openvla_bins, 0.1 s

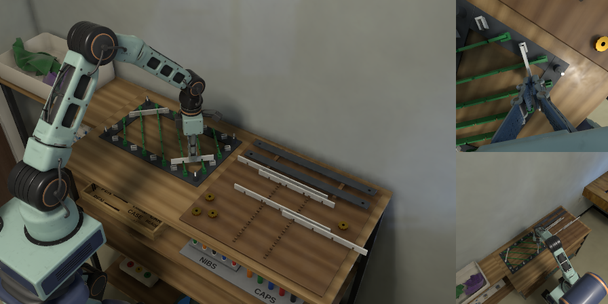R -118 9 1599, -3 75 66, 19 65 -73, 4. Base. Camera 1147, 0 -74 -67

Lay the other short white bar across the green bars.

128 129 129 128 128 128 0 128 128 128
